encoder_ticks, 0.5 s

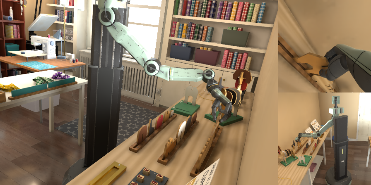R joints -69 44 52 -37 -67 11, 469 646 151, 40 -30 -86, 60 80 0, 14, tips 20 37 148, 31 70 150, 8 72 150, -13 48 79. Torso joints 765. Base. Camera 1537 -10 632, -94 16 -31, 13 99 11
1266,2544,2644,1629,1290,2177,14,20,37,148,31,70,150,8,72,150,-13,48,79,765,0,0,2048

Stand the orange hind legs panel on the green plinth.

1266,2544,2634,1627,1301,2183,0,19,38,149,30,63,150,8,62,150,-13,48,79,765,0,0,2048
